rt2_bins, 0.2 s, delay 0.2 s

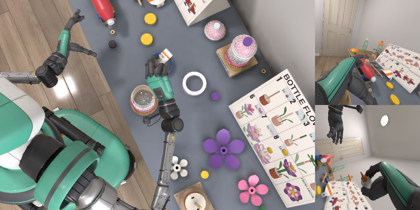R 505 -189 211, 86 42 -29, -7 66 75, 27, tips 15 25 124, 23 66 125, 7 68 125, -11 43 56, -22 42 51. L 461 88 160, 77 -40 -49, -57 -79 -24, 96, tips 14 28 116, 25 -134 107, 4 -113 124, -13 -113 120, -28 -114 95. Base. Camera 200 -396 1370, 15 11 -98, 57 -82 0

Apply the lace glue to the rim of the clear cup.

0 140 134 125 149 147 127 223 128 128 128 128 128 128 128 128 128 128 128 128 128 128 128 128 128 128 128 128 128 0 128 128 128 128 128 128 128 128 128 128 128 128 128 128 128 128 128 128
